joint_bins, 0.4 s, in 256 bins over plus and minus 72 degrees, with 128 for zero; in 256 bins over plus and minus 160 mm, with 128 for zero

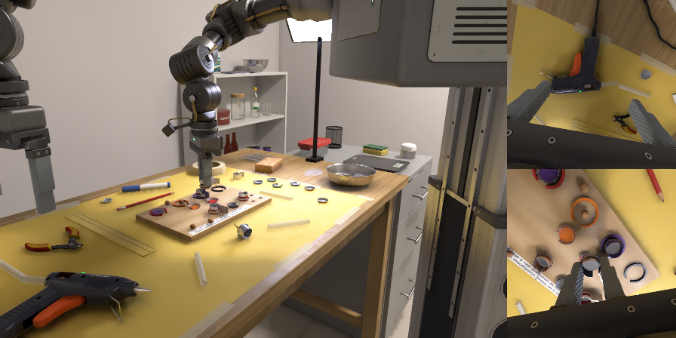R joints 82 46 -116 116 -64 -19 -46, 404 -310 71, 0 0 -100, 40 -91 0, 25. L joints 99 5 -121 71 -64 18 39, 606 110 185, 0 0 -100, 88 -47 0, 110. Torso joints 789. Base. Camera 291 580 357, -1 -96 -28, -100 1 0

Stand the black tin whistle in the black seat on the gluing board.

125 139 133 129 127 127 176 48 128 128 128 128 128 128 128 255 128 128 128 128
